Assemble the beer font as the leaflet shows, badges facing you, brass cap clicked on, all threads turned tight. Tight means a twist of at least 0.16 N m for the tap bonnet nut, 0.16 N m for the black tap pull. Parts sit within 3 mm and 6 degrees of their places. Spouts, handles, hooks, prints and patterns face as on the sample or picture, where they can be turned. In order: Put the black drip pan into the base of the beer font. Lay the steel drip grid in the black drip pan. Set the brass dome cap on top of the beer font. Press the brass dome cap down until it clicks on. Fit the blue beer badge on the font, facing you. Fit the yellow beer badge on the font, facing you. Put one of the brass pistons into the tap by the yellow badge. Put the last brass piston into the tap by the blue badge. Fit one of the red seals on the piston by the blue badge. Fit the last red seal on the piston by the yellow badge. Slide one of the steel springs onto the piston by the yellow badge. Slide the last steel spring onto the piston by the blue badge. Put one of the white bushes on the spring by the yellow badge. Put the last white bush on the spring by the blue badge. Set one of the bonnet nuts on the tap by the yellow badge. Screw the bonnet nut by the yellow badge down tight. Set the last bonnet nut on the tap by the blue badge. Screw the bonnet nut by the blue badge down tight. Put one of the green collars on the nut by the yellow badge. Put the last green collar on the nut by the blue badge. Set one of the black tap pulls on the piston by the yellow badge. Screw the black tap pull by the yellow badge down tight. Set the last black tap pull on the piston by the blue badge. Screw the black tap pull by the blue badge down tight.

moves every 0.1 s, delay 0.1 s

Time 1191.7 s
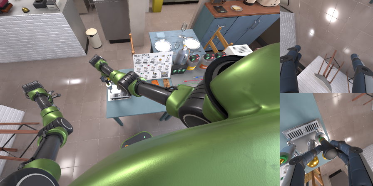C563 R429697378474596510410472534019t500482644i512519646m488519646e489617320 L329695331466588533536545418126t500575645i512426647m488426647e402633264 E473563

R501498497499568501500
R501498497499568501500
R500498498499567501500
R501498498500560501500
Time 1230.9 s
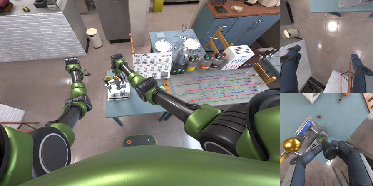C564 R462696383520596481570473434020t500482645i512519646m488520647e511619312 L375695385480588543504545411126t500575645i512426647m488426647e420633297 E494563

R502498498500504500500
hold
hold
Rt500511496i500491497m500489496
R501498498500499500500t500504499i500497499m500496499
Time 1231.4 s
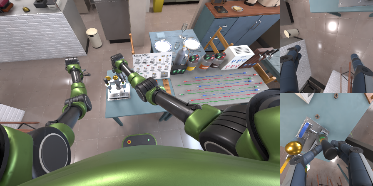C564 R462696383520596481569473433021t500482645i512519646m488520647e511619311 L375695385480588543504545411126t500575645i512426647m488426647e420633297 E494563

Rt500499500i500501500m500501500
R501499498500496500500t500498500i500502500m500502500
R502499497500486500500t500497500i500503500m500503500
R502499496500472500500t500496500i500504500m500504500
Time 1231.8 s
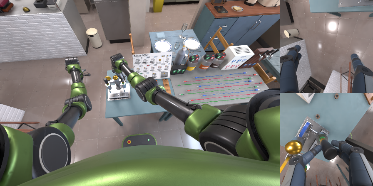C564 R461696383521596482573472437026t500479645i512522646m488523647e511618312 L375695385480588543504545411126t500575645i512426647m488426647e420633297 E494563

R502499496501454499500t500493500i500506500m500506500
R501498496501440499500i500504500m500503500
R501498495501431500500
R501498495500428500500
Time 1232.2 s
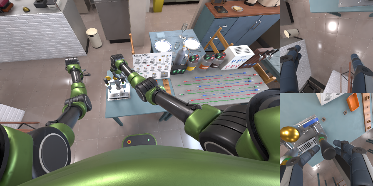C564 R462696382528596502596472504037t500472645i512527647m488527647e511618312 L375695385480588543504545411126t500575645i512426647m488426647e420633297 E494563

R502499496500428500500
R503499496500428500500
R504499496500428500500
R504499496500428499500
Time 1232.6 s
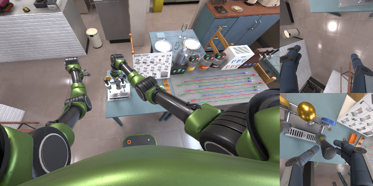C564 R462696382517596523558472576037t500472645i512527647m488527647e511617312 L375695385480588543504545411126t500575645i512426647m488426647e420633297 E494563

R504498497500428499500
R504498497500428499500
R505498498500428499500
R505498498500428499500
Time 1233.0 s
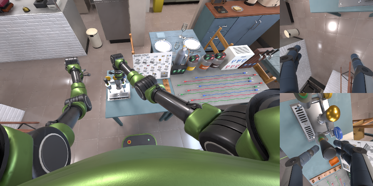C564 R462696382497596529490471595037t500472645i512527647m488527647e510616313 L375695385480588543504545411126t500575645i512426647m488426647e420633297 E494563

R504498499500428499500
R504498499500428499500
R503498500500428499500
R503499500500428499500
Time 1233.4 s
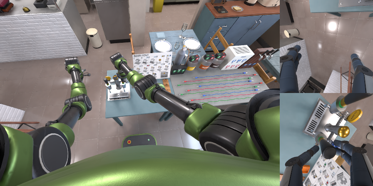C564 R463696382476596516420472553037t500472645i512527647m488527647e510615313 L375695385480588543504545411126t500575645i512426647m488426647e420633297 E494563

R502499500500428499500
R502499500501428499500
R501498500501427499500
R501498500501427499500
